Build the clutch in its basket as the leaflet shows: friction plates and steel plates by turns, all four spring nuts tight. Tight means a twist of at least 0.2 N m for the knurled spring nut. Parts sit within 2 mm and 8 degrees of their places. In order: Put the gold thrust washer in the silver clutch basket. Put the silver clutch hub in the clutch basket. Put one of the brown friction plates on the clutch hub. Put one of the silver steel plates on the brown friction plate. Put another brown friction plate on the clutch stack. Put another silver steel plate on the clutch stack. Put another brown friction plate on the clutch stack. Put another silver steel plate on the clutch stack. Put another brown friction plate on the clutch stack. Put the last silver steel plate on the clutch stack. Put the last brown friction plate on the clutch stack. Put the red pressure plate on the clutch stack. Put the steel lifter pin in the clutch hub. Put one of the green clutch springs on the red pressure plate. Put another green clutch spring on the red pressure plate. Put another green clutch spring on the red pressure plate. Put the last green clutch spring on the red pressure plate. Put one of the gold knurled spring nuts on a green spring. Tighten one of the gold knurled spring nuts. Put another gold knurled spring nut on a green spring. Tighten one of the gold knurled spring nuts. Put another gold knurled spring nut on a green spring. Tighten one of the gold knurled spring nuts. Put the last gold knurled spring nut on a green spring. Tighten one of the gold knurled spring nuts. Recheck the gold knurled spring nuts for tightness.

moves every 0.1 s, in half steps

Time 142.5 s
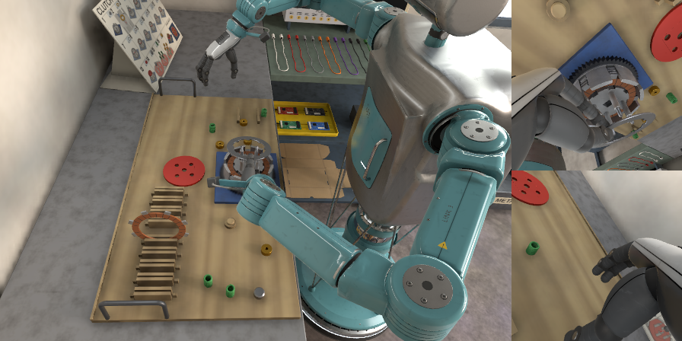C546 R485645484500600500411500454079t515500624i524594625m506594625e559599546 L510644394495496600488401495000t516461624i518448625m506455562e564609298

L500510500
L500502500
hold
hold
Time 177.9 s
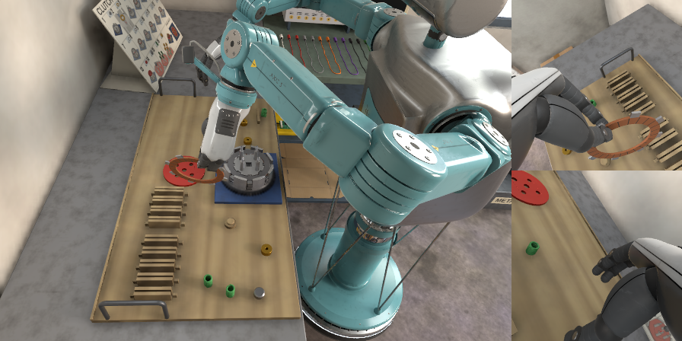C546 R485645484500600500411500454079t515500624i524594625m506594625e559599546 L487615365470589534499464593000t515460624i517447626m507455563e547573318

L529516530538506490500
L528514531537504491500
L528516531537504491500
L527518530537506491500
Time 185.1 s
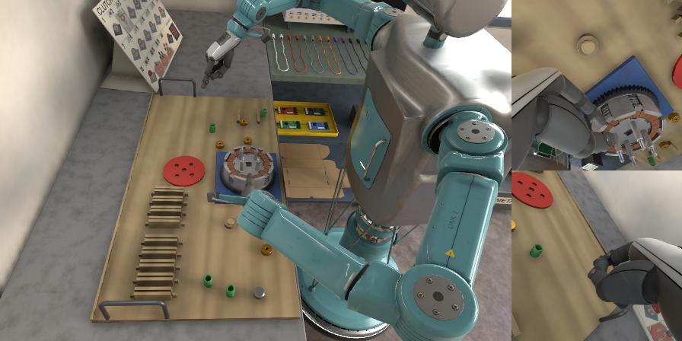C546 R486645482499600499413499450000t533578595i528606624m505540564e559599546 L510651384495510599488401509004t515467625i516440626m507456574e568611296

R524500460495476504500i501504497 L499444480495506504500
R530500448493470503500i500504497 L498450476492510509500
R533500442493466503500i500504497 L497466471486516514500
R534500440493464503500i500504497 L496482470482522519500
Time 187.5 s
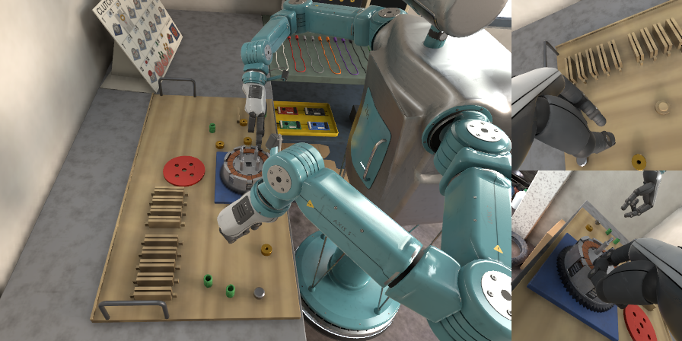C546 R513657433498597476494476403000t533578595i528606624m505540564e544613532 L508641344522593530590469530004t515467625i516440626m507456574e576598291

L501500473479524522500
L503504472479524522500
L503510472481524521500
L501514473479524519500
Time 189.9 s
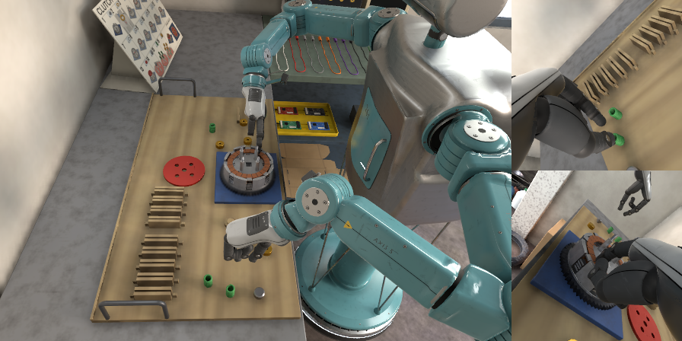C546 R513660433498597476494476403000t533578595i529611620m505540564e544614532 L508646333500600500600500504004t515467625i516440626m507456574e589600287

Ri500500501
Ri500498502
hold
R503502500i500499501
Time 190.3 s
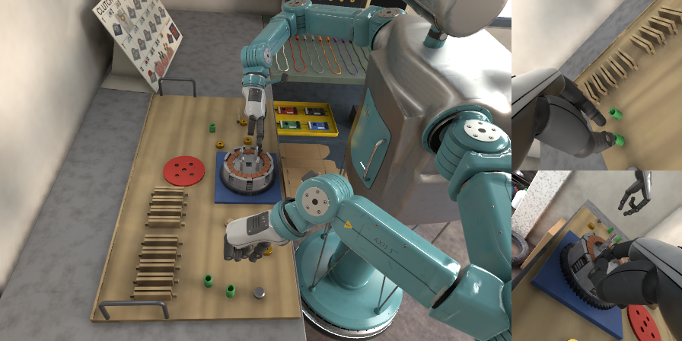C546 R513660433498597476494476403000t533578595i529610621m505540564e544614531 L508646333500600500600500504004t515467625i516440626m507456574e589600287

hold
hold
R500502500
hold
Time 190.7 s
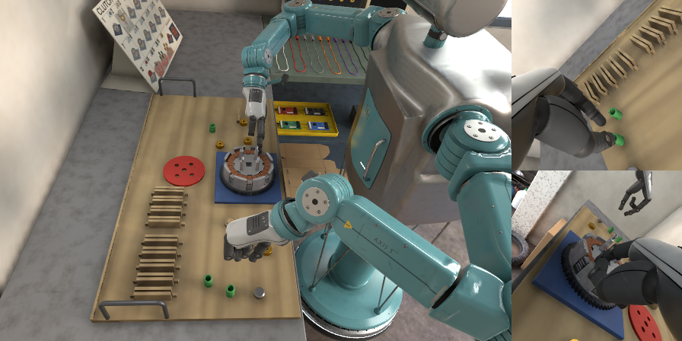C546 R513660433498597476494476403000t533578595i529610622m505540564e544615532 L508646333500600500600500504004t515467625i516440626m507456574e589600287

R503502500
R503502500
hold
R500502500
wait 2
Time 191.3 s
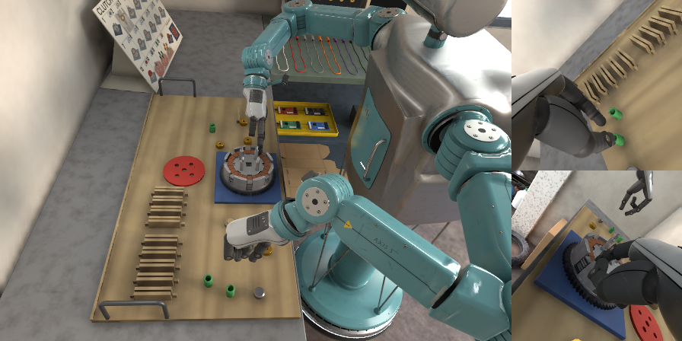C546 R514661433498597476494476403000t533578595i529610622m505540564e545615532 L508646333500600500600500504004t515467625i516440626m507456574e589600287

hold
R500492500
R500484500
R500474500
R500470500
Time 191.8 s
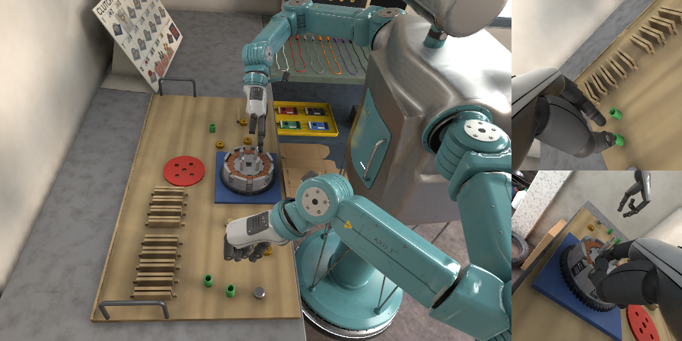C546 R514657433498597476494476403000t533578595i529610622m505540564e544613532 L508646333500600500600500504004t515467625i516440626m507456574e589600287

R500472500
R500480500
hold
hold
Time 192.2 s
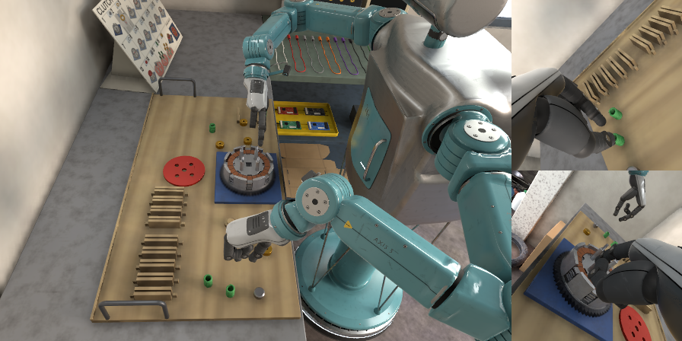C546 R514653433498597476494476403000t533578595i529610622m505540564e544612532 L508646333500600500600500504004t515467625i516440626m507456574e589600287

R500500500
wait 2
Lt500505501i499493501
Lt499519502i498478502
Lt500534501i499466500
Lt501535499i500465497
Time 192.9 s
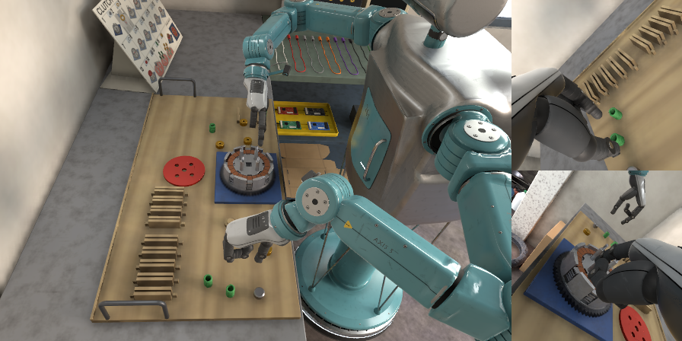C546 R514653433498597476494476403000t533578595i529610622m505540564e544612532 L508646333500600500600500504032t515484627i514419628m507456574e589600287

Lt500528496i501476496
Li501488497
Lt500507498
hold
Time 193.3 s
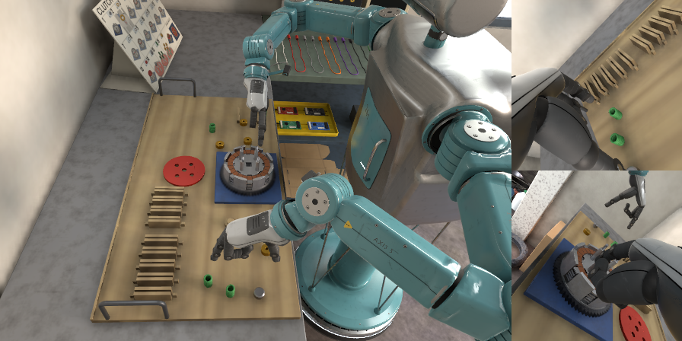C546 R514653433498597476494476403000t533578595i529610622m505540564e544612532 L508646333500600500600500504071t515512623i515395624m507456574e589600287

hold
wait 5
R500498500 L500500503i500502501
R498488501 L494500515t500495501i500512502
R497476505500502500500 L485500533501498502500t500489501i500517498
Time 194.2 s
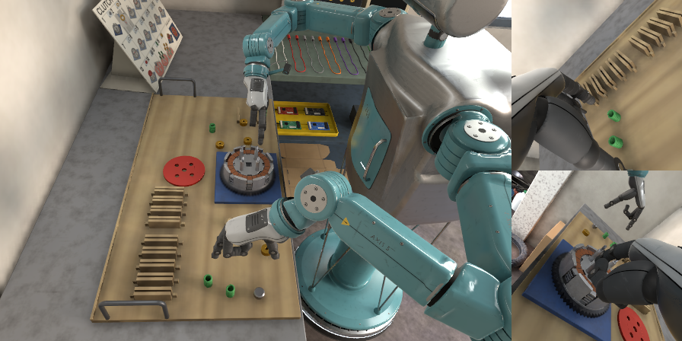C546 R513651433498597476494476403000t533578595i529610622m505540564e544611532 L507646335500600500600500504065t516509624i515403626m507456574e588600287

R491468518502508499500 L474500560t500488501i500514497
R484466528503516497500 L465500584501496502500t500489499i500510489
R477476542505524496500 L459500599501496502500t500490494i500508489
R470490552506530495500 L457500603501496504500t500488486i500504492
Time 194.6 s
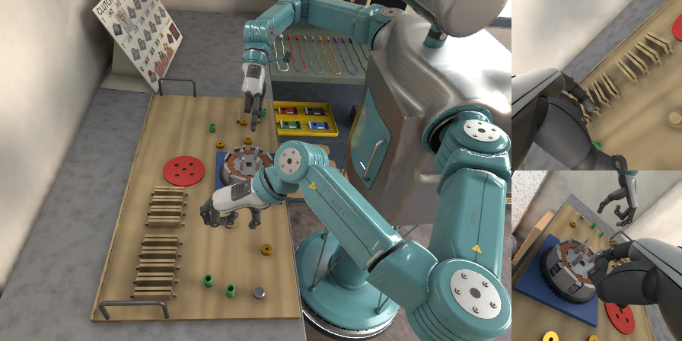C546 R509646440497598479480479404000t533578595i529610622m505540564e547607536 L499646353499600501600501507041t516493621i515419614m507456574e571602293

R466498560506534495500 L457500603501494504500t500490485i500503493e398506564
R465500562506536495500 L456500605503494503500t500495497i500503497m500501499e402502573
R466500560508536494500 L456498605503496503500t499502502i500501497m500501500e412504579
R466500560509536495500 L456500605501496504500t500500498i500499500e418506586
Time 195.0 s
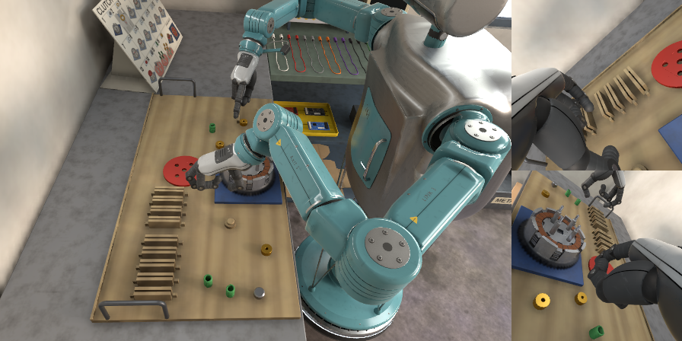C546 R502645454497599485455485412000t533578595i529610622m505540564e553604541 L490646376496600502599503511033t516487614i516421609m507457574e550604308

R465500559507536497500 L457500603501496504500t499497496i500502500m500500499e428504589
R465502562507536497500 L457500603502496506500t499499496i500500499m500499500e437504591
R465500562509536495500 L457502603503496503500t499500500i500501499e445506598
R465500559509534495500 L459506599503496503500t500498501i500503499m500500499e455506598
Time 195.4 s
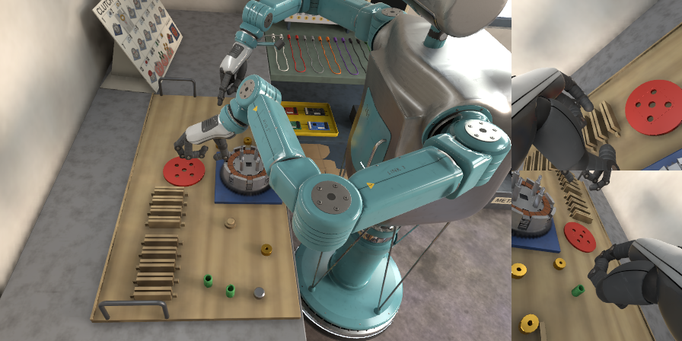C546 R494646467497600492433492426000t533578595i529610622m505540564e557602544 L480646398494600503599505514032t515486610i516422608m507456574e536604329

R464500560507534497500 L465524584503496503500t500501500i500501500m499500500e468512585
R466500560507536497500 L473548565501496504500t500498499i500502499m500500499e481524566
R468500556506534495500 L483574542t501500497i500498500m500500501e492538545
R469500551506530495500 L490586523e502544524
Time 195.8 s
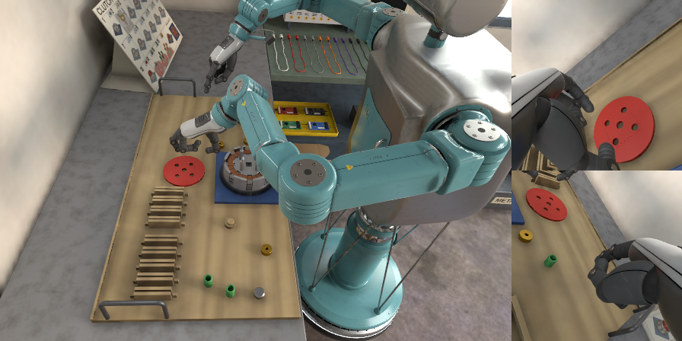C546 R487646480499600497416498445000t533578595i529610622m505540564e559601546 L475658411493600503598507516030t515484609i516423608m506456574e531609344

R477500539506524498500 L496574508
R486498524504516499500 L497550503
R494500512 L500526500
R497500503
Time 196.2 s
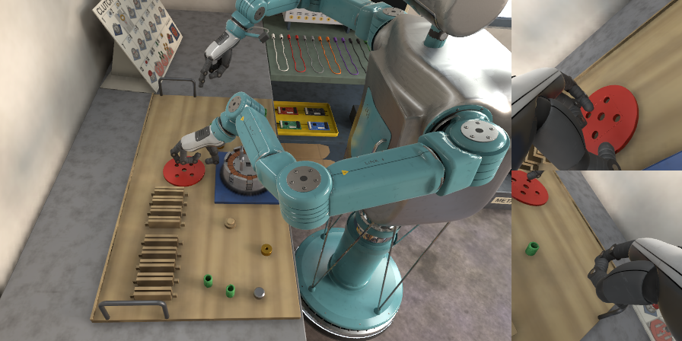C546 R485646484500600499411500454000t533578595i529610622m505540564e559601546 L475667412492600503598507516030t516484608i516422608m506456574e532615346

hold
hold
L500508500
L500518497503500500500
L500526497
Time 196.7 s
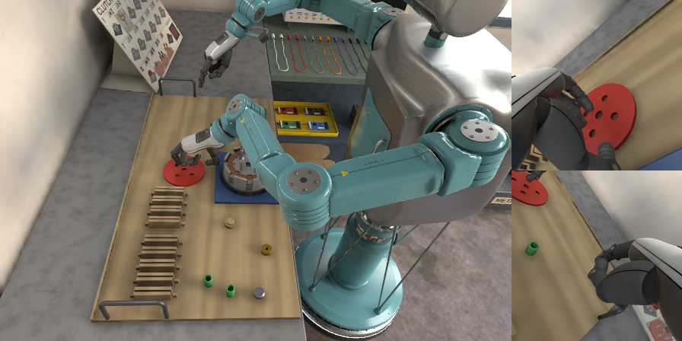C546 R484646484500600499411500454000t533578595i529610622m505540564e559601546 L475669411492600504598507516030t516484608i516422608m506456574e532616346

L500528497
L500522500
L500512500
L502512499
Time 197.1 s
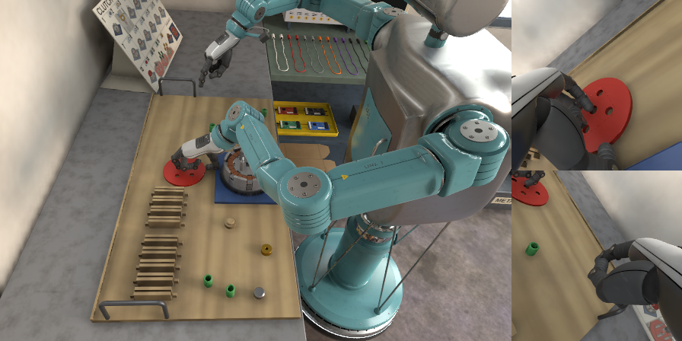C546 R485646484500600499411500454000t533578595i529610622m505540564e559600546 L475672411492600505598507516031t515485608i516422608m506456574e533618346

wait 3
L502508499
L502506499t501501500
hold
L502504499t500498499i500502499
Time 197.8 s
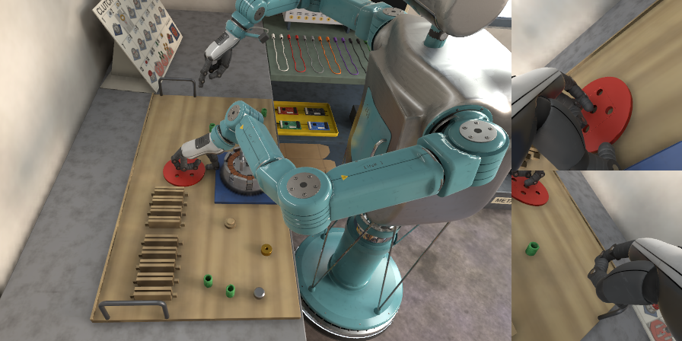C546 R484646484500600499411500454000t533578595i529610622m505540564e559601546 L475672411493600505598506516031t516485607i516422608m506456574e533618346

Lt500495499i500504499
hold
Lt501495500i501505500
L499504498t501495500i501505500
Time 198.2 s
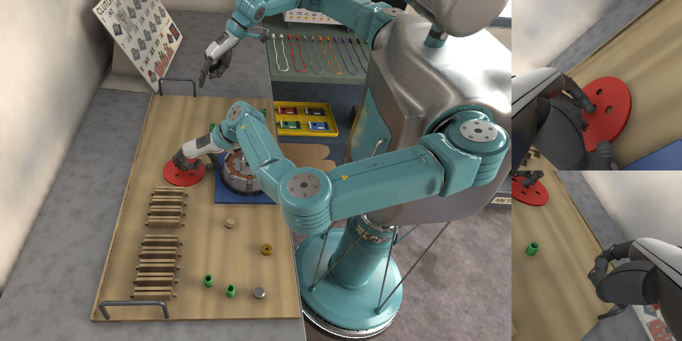C546 R485646484500600499411500454000t533578595i529610622m505540564e559601546 L475672411492600505598507516026t516483607i516426607m506456574e533618345

Li501505500
Li500505500
Lt501496499i500505500
Lt501496499i501505500
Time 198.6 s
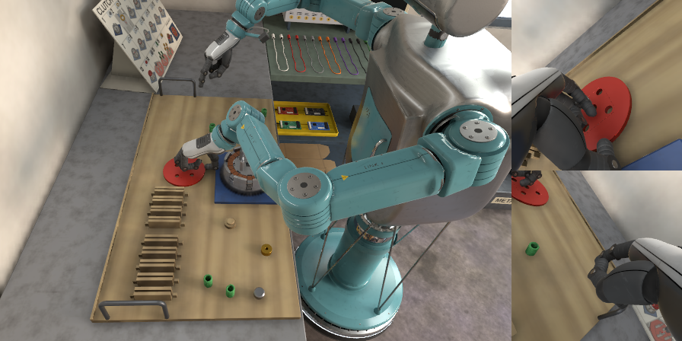C546 R485646484500600499411500454000t533578595i529610622m505540564e559601546 L475672411492600505598507516021t516480607i517432608m506456574e533618345

Li501505500
Lt500499500i500505500
Lt500501500i500505500
Li501505500
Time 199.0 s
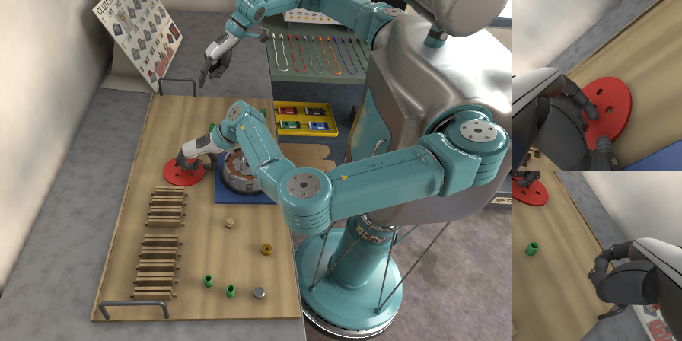C546 R484646484500600499411500454000t533578595i529610622m505540564e559601546 L475672411492600505598507516016t517478606i518438608m506456574e533618345

Li501505500
Li501505500
Li500505500
Li500505500
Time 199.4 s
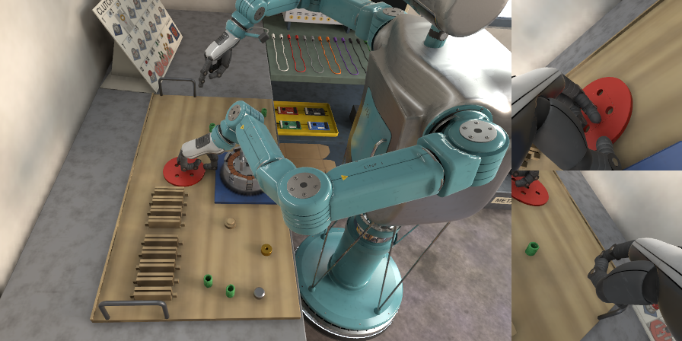C546 R484646484500600499411500454000t533578595i529610622m505540564e559601546 L475672411492600505598507516013t517479606i519445608m506456574e533618345

Li500503500
Lt500496499i501503498m500500499
Lt500490498i501507495m500500497
Lt501485496i502511493
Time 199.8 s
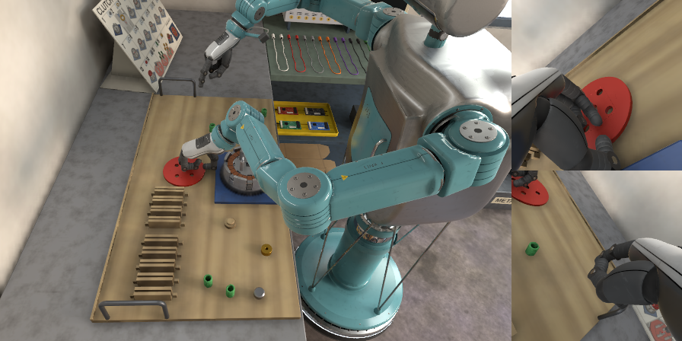C546 R485646484500600499411500454000t533578595i529610622m505540564e559601546 L475672411492600505598507516007t517475606i519449606m506456573e533618345

Lt501486496i502511494m500500497
Lt502488496i502508496m500500497
Lt501490497i501505498m500500497
Lt501495499i501502499m500500497
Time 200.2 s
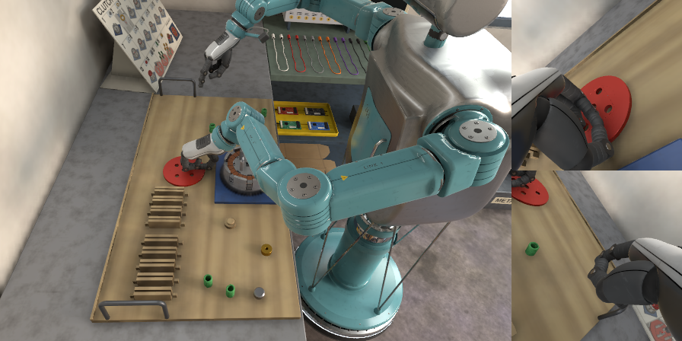C546 R484646484500600499411500454000t533578595i529610622m505540564e559601546 L475672411492600505598507516000t518464604i520454605m506456569e533619345

L500504500t500499500i500499500m500500497
Lt500502501i500497501m500500497
L500504500m500500497
Lm500500499
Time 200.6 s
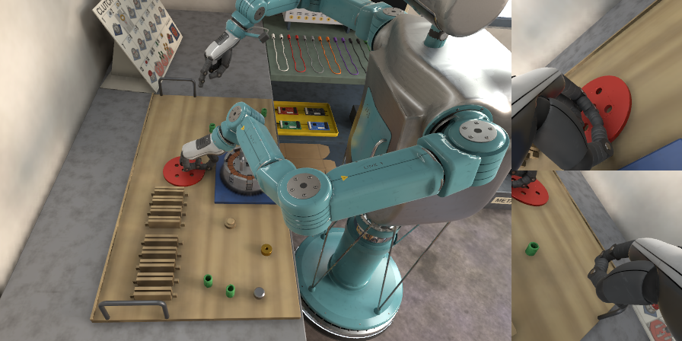C546 R484646484500600499411500454000t533578595i529610622m505540564e559601546 L475672411492600505598507516000t518465605i520451606m507456565e533619346

L500504500t501496499i501504498m500500502
Lt501491496i501509494m500500501
L500500500t502489495i501510493
Lt501496499i500503497m500500501
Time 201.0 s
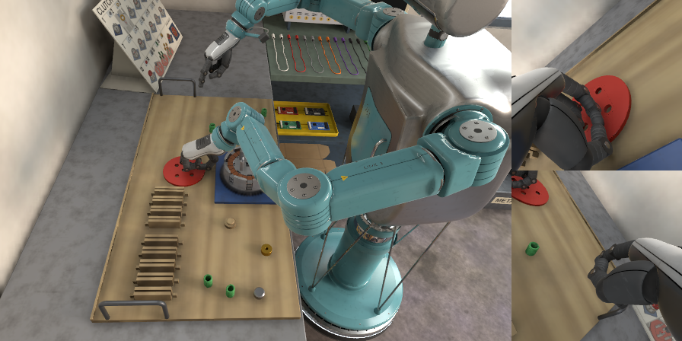C546 R484646484500600499411500454000t533578595i529610622m505540564e559601546 L475673411492600505598507516000t518463604i521453605m507456566e533619346

Lt498511503i498484503m500500505
Lt498521503i496471503m500501507
Li495475503m500500506
Lt498517502i496482500
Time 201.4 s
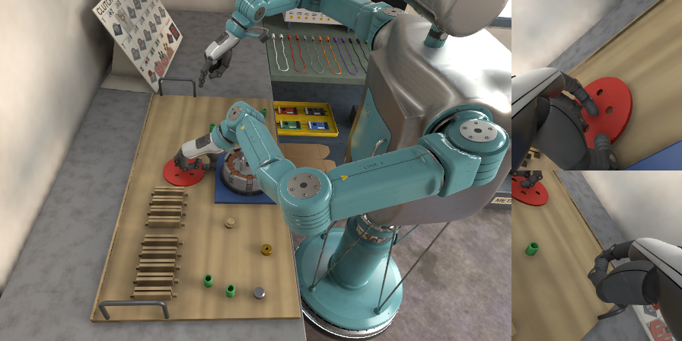C546 R484646484500600499411500454000t533578595i529610622m505540564e559601546 L475672411492600505598508516019t516477606i518429609m507457573e533618345

Lt497514501i497492500
Lt497513501i498496500
Lt500511500i499499500
Lt501506499
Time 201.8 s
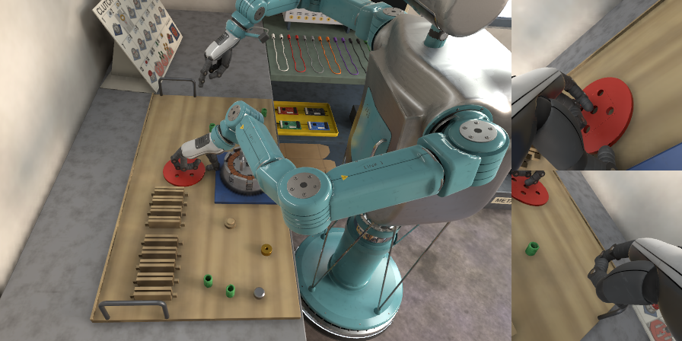C546 R484646484500600499411500454000t533578595i529610622m505540564e559601546 L474672411492600505598507517033t514487608i516421609m507456574e533618346

Lt501504499
Lt501502499
hold
Lt501501499
hold
Lt502500498
Lt502499498
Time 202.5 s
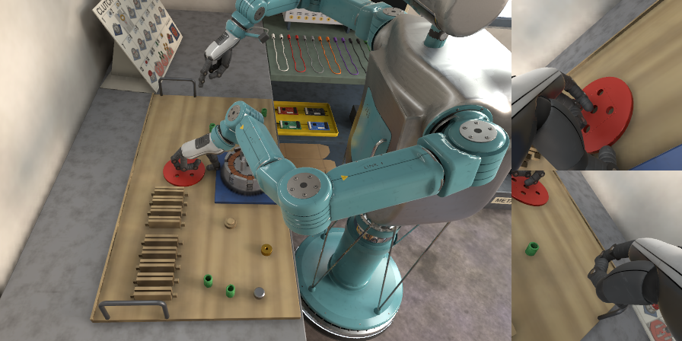C546 R484646484500600499411500454000t533578595i529610622m505540564e559601546 L475672411492600505598507516034t515488608i516421609m507456574e533618345

hold
Lt502499499
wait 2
Lt501500499
hold
L498498501t501500499
L498488501
